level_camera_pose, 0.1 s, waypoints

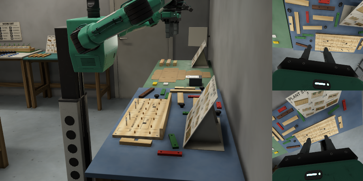R 172 171 1587, 0 100 0, -42 0 -91, 49. L 255 197 1958, 0 100 0, -29 0 -96, 46. Base. Camera 681, -1 29 96, 100 3 0
R543543647500600500458500409049 L564549740500600500471500404046 B500500500

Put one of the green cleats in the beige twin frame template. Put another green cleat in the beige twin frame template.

R547547653499600499429499430046 L562564750500600500451500413046
